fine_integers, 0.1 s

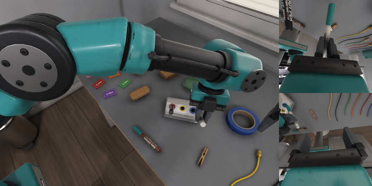R 656 -278 298, 0 0 -100, 0 -100 0, 94. L 673 -106 150, -27 -17 -95, 53 -85 0, 14. Camera 389 -175 600, 36 49 -79, 74 -67 -7
65616,-27791,29785,31412,0,5,9400,67328,-10633,14972,28927,8325,-4780,1357

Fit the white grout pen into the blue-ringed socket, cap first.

65617,-27790,29790,31416,1,-1,9400,67736,-10518,14630,28886,8461,-4778,15
